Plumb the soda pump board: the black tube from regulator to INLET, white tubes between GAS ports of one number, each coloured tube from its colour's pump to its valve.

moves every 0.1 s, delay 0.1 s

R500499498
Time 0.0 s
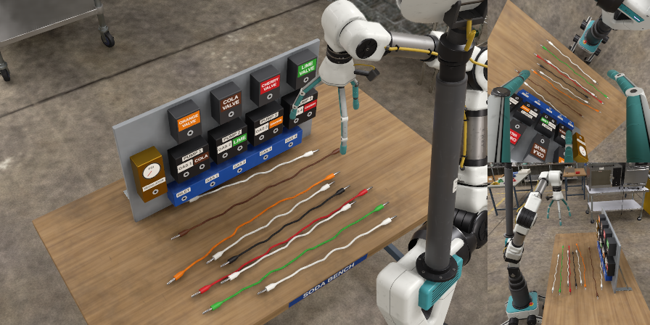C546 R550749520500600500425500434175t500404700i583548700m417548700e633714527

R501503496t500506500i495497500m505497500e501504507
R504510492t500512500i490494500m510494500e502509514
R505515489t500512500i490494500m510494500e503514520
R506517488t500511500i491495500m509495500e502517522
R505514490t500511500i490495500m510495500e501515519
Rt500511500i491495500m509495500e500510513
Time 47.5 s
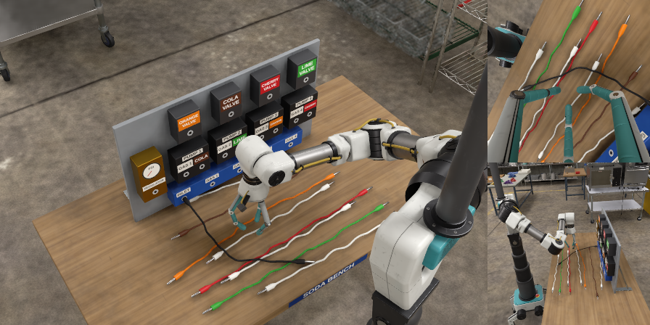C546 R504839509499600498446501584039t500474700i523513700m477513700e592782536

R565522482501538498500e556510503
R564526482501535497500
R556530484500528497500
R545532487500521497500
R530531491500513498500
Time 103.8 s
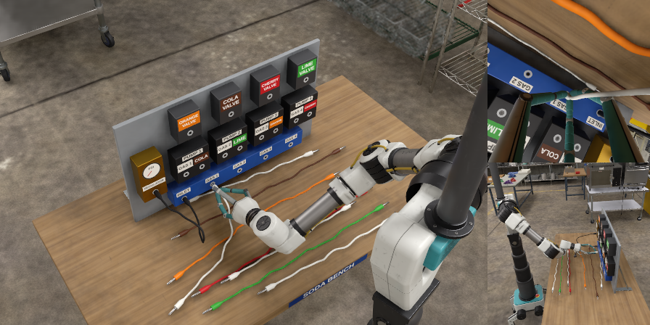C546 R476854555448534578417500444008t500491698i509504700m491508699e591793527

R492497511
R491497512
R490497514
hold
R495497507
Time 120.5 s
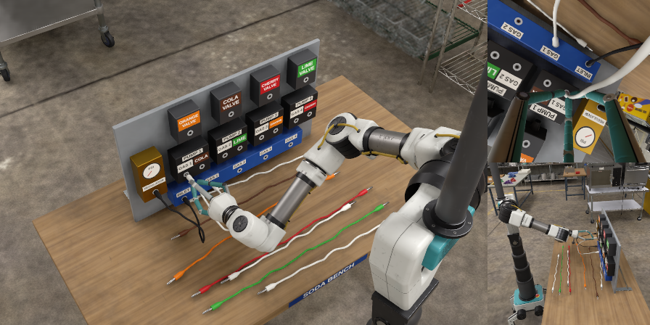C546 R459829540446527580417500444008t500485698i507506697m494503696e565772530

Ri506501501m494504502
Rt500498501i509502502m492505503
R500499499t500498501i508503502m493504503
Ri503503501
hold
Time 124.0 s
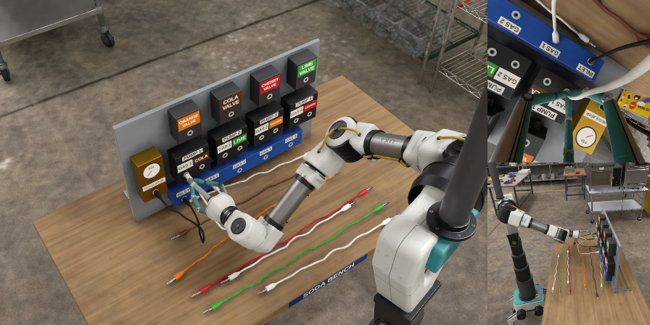C546 R457828544446524581417500444003t500492699i508504698m494503698e565772529

R495500508
R497500504
R499500501
R500500499
R500500499
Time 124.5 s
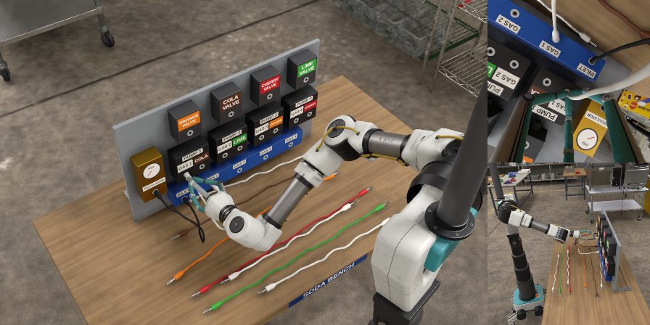C546 R457828544446524581417500444004t500491699i508504699m494503698e564771529

Rt500511496i488493496m511494496
Rt500512496i486492495m512493495
Rm513493495
Rt500513495i484491494m514492494
Rt500514495i483491494m515491494
Ri483491493m516491493
Rt500507497i490495496m508496496
R498500501t500493499i504503499m494504499
Rt500483500i513508501m485509501
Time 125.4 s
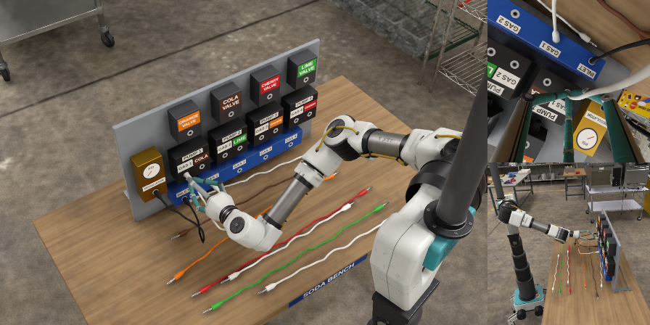C546 R457828544446524581417500444004t500492699i508504699m494503698e564772530

R500499498t500482501i515509501m483510502
R505496491t500489501
R512493482t500498500i504502500m496502500
R520489471e504501502
R528486462499499499500e506500504
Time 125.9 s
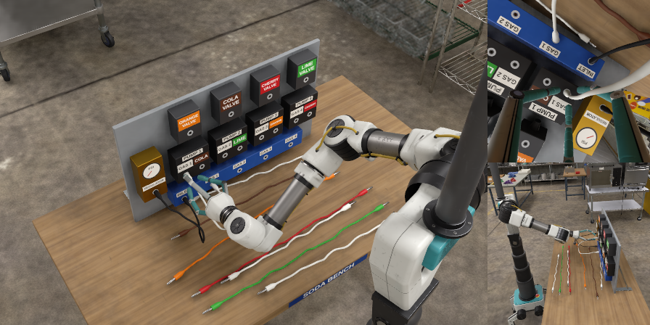C546 R458828542446524581417500444041t500473700i523513699m477513699e565772530

R537483452495494494500e513494513
R544483446490489487500e522488523
R547488447487483481500e528481530
R547495451486480477500e530477531
R543503457487477474500
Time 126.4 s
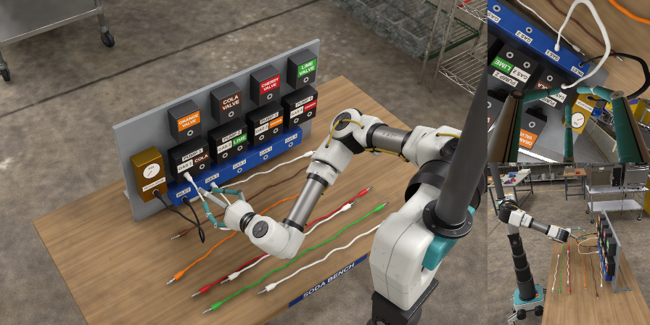C546 R471824524442537572423503436040t500474699i523513699m477513699e570769535

R539508462489475473500
R535511466490474473500
R532512469492473473500
R530513472493472473500e516464520
R529514473494471474500e511461517
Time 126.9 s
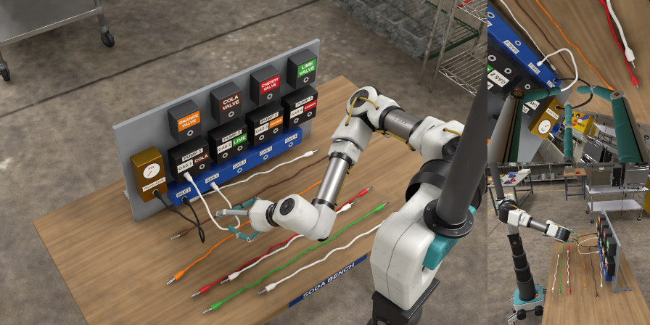C546 R486829507441567544451513414040t500474699i523513699m477513699e581759545

R527514474495471474500e507461515
R526514474495470475500e502463510
R526515474496470475500e494464505
R525517474496470475500
R525518473497470475500
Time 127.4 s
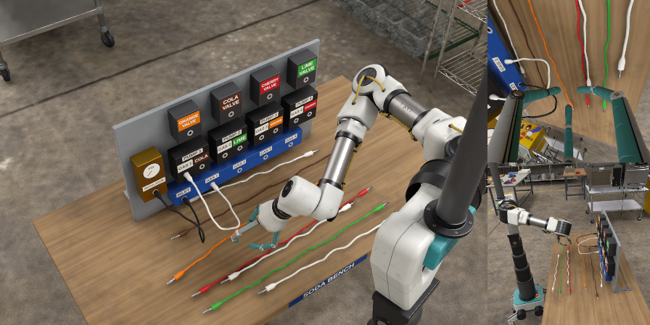C546 R497836495456588517494516402040t500474699i523513699m477513699e583745550

R525521472497470474500
R526526471498471474500
R525530471499473475500
R523536474500478479500
R518537478501482483500
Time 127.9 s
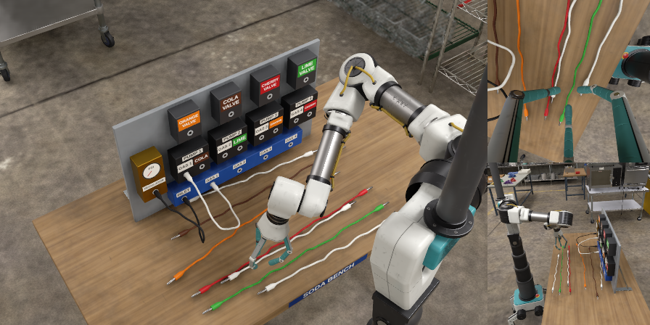C546 R509847483485599501537507407040t500474699i523513699m477513699e571735547

R513535485501489489500
R507528491
R504518495
hold
hold
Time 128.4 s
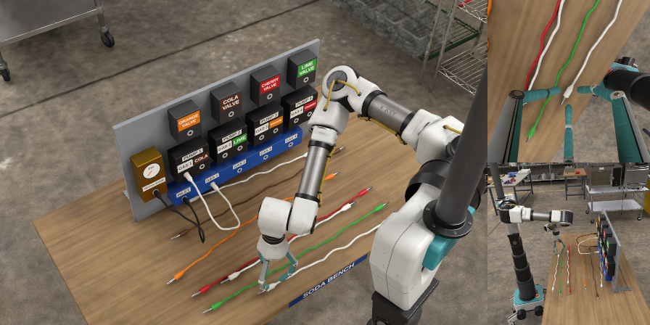C546 R515859477500600500552500414040t500474699i523513699m477513699e562739540

hold
hold
R501505497t500502500i498499500m502499500
R501511495t500505500i496498500m504498500
R501516495500499500500i496498500
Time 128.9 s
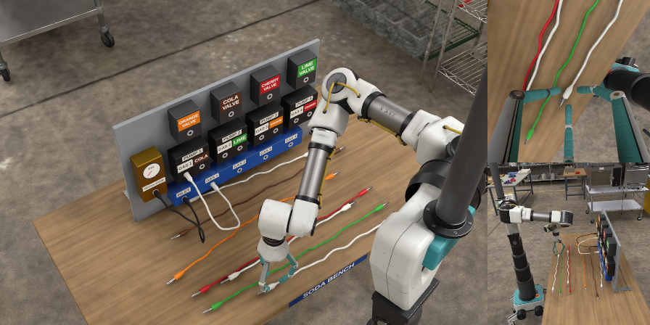C546 R515861477500600500552500415038t500475699i522513699m478512699e561740540

R500517497t500504500i496498500m504498500
R500516498t500505498i493496498m507496498
R500514499t500501500i499499500m501500500e504515499
Rt500505499i494497498m506497498e505513500
R500504499t500512497i486492495m514492495
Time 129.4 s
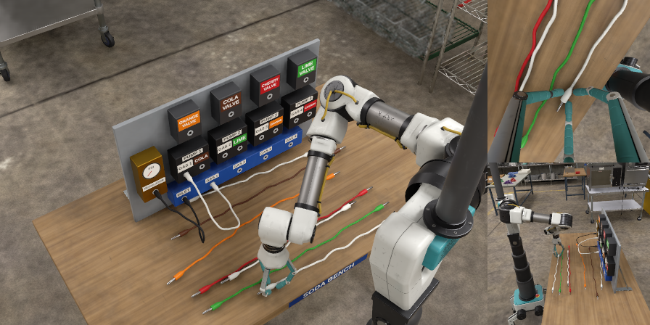C546 R515867476500600500553500415024t500481699i516509699m484509698e561745539

Rt500498501i502501501m498501501
R500500499t500495502i507503503m493503503
Rt500495501i509504503m490503503
Ri503502501m496501501
hold
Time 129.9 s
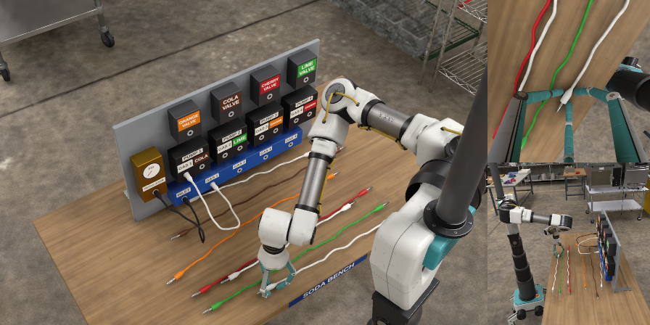C546 R515868476500600500553500415027t500480699i517510699m483510699e562748539

Rt500504500i496498500m503498500
Rm504498500
Rt500505500i496498500m504498500
Rt500505500i496498500m504498500
Rt500499500i496498500m504497500
Rt500501500i499499500m501499500
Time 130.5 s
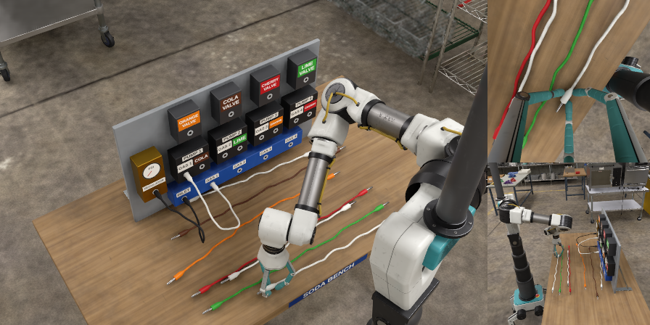C546 R515868476500600500553500415020t500484700i513508699m485509700e562748539

Rt500511496i489493495m511493495
Rt500521492i479487490m521487490
Rt500526489i473482485m527483486
Rt500526489i479481488m518484490
R500494500i482480489m514483492
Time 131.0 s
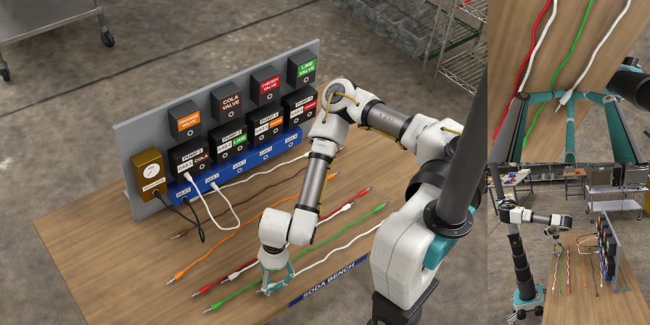C546 R515868476500600500553500415008t500486698i505507697m496507696e562748539

R499485503t500524491i482479489
R498474512500502500500i483479489m513482492
R497464525500504500500
R496459541499511501500i484478489m513482492
R493458557499521503500
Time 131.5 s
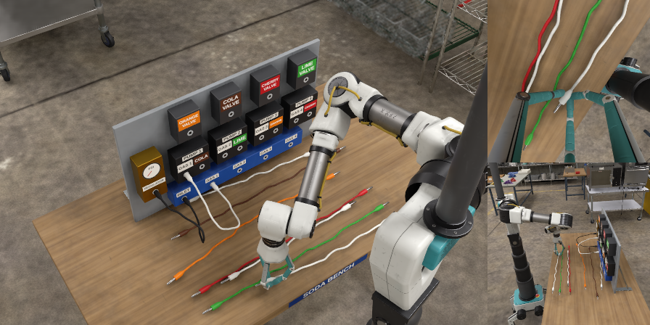C546 R515862480500600500551500414007t500485699i504507697m496506696e564743541

R492462568498530504500t500525490i485478490m512482493
R492470572498536505500
R493478571499539506500i487478490m511483493e552488523
R493485569500540507500e547493518
R493492566501541507500t500527489m510483493
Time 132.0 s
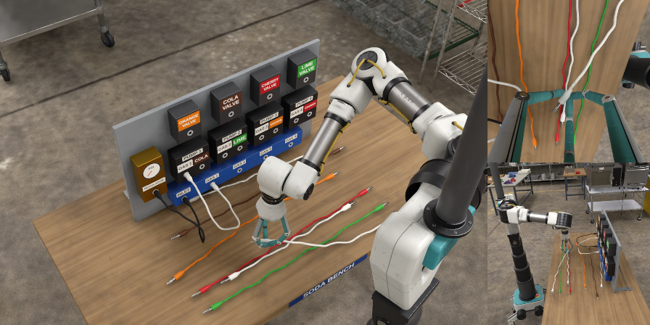C546 R512849505494600499516500401007t500484699i504505697m495505696e583733552

R492498565501541507500i488478491
R491503565502541506500
R490508566502541506500i489477491m509483494
R488513567503540506500
R484517570504539506500t500528489i490477491m507483494e503516499
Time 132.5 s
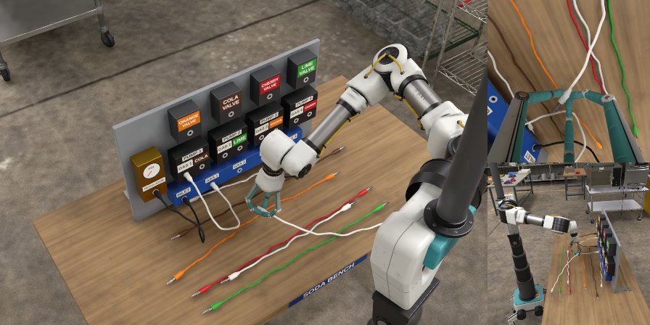C546 R509848532487599506461500408007t500483699i505504697m495504696e596735555

R482519567504534505500e495515497
R480518560503527504500
R480516548503518503500
R483512536502511502500i490479492m506483495
R487508523
